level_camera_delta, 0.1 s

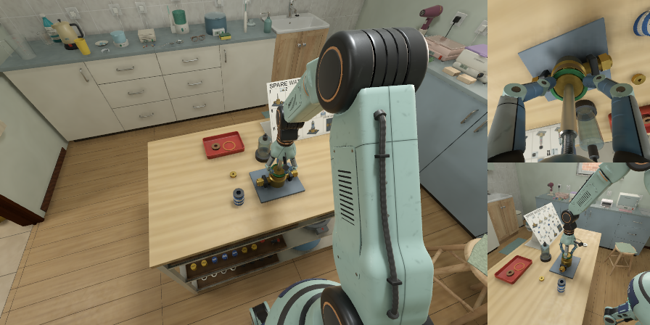R 143 646 502, 1 100 0, -84 0 54, 49, tips 0 -31 146, 29 17 146, -28 16 147. Base. Camera 1553, 0 77 63, 100 0 0

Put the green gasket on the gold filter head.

R500505500500500500485t500509497i486492495m512493495 B500500500
